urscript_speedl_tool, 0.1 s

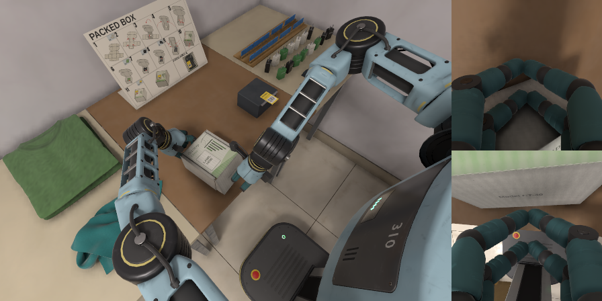R 39 605 248, -25 97 4, 64 13 75, 0, tips 19 -5 129, 19 8 132, -19 8 131, -19 -5 129. L -146 609 377, 35 86 36, 56 -50 65, 0, tips 18 3 129, 19 -9 131, -19 -6 131, -19 7 129. Base. Camera 654, -2 86 51, 100 2 0

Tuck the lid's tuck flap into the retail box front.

speedl(in_tool([0.023, 0.007, 0.019, 0.00, 0.00, 0.00]), a=5) # right
rq_move(255) # right
set_thumb([0.000, 0.000, 0.000]) # right
set_index([0.000, 0.000, 0.000]) # right
set_middle([0.000, 0.000, 0.000]) # right
set_ring([0.000, 0.000, 0.000]) # right
speedl(in_tool([0.000, 0.000, 0.000, 0.00, 0.00, 0.00]), a=5) # left
rq_move(255) # left
set_thumb([0.010, 0.006, 0.002]) # left
set_index([0.000, 0.000, 0.000]) # left
set_middle([0.000, 0.000, 0.000]) # left
set_ring([0.000, 0.000, 0.000]) # left
set_base([0.000, 0.000, 0.00])
